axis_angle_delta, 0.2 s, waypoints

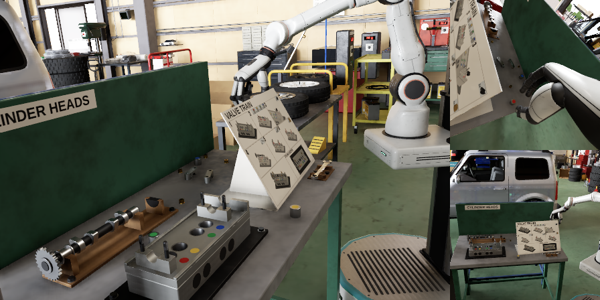R 646 3 188, -2 2 -100, 95 31 -1, 38, tips 22 38 175, 33 97 177, 9 97 177, -14 57 93, -30 56 84. Base. Camera 756 1453 476, 0 -96 -29, -100 2 -6

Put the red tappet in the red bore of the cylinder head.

position: 1.2 -0.3 -2.5; rotation: -0.01 -0.07 1.00 2.7; gripper: 4.2; thumb: -0.1 -0.5 0.1; index: 0.0 0.3 0.1; middle: 0.0 0.4 0.1; ring: 0.0 0.0 0.1; little: 0.0 0.0 0.1
